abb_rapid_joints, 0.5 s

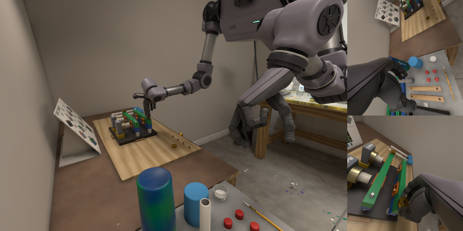R joints 7 3 81 -33 -98 105, 404 -398 142, 0 0 -100, -30 -95 0, 21, tips 14 28 124, 22 64 125, 5 63 125, -12 43 56, -28 40 51. L joints 9 20 119 31 -103 -49, 450 343 298, 4 38 -93, -52 80 30, 65, tips 15 -7 125, 24 -86 125, 5 -87 125, -11 -40 66, -27 -37 60. Torso joints 796. Base. Camera 772 510 466, -49 -81 -32, -84 53 -5
T_ROB_R: MoveAbsJ [7.0,2.8,81.2,-32.7,-98.5,105.1], vmax, fine, tool0;
T_ROB_R: g_MoveTo 20.5;
T_ROB_R: Set_thumb [13.5,28.3,123.7];
T_ROB_R: Set_index [22.0,64.4,124.8];
T_ROB_R: Set_middle [5.0,63.4,124.6];
T_ROB_R: Set_ring [-11.8,43.3,55.8];
T_ROB_R: Set_little [-27.7,39.8,51.1];
T_ROB_L: MoveAbsJ [8.5,20.1,118.7,30.9,-102.8,-49.2], vmax, fine, tool0;
T_ROB_L: g_MoveTo 64.7;
T_ROB_L: Set_thumb [15.2,-7.1,124.6];
T_ROB_L: Set_index [24.1,-86.5,125.3];
T_ROB_L: Set_middle [5.0,-87.3,125.1];
T_ROB_L: Set_ring [-11.3,-40.3,66.0];
T_ROB_L: Set_little [-27.0,-37.5,59.6];
Set_torso [796.1];
Set_base [0.0,0.0,0.0];

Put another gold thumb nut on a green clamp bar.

T_ROB_R: MoveAbsJ [11.3,3.3,76.4,-29.5,-105.6,115.4], vmax, fine, tool0;
T_ROB_R: g_MoveTo 23.7;
T_ROB_R: Set_thumb [14.2,26.7,124.0];
T_ROB_R: Set_index [22.1,66.6,125.2];
T_ROB_R: Set_middle [5.0,64.5,124.6];
T_ROB_R: Set_ring [-11.7,43.4,55.8];
T_ROB_R: Set_little [-27.4,39.5,50.8];
T_ROB_L: MoveAbsJ [8.5,20.2,118.7,31.0,-102.8,-49.1], vmax, fine, tool0;
T_ROB_L: g_MoveTo 64.8;
T_ROB_L: Set_thumb [15.3,-7.1,124.5];
T_ROB_L: Set_index [24.5,-86.3,125.6];
T_ROB_L: Set_middle [5.0,-87.8,125.2];
T_ROB_L: Set_ring [-11.3,-40.3,65.3];
T_ROB_L: Set_little [-27.1,-37.2,59.8];
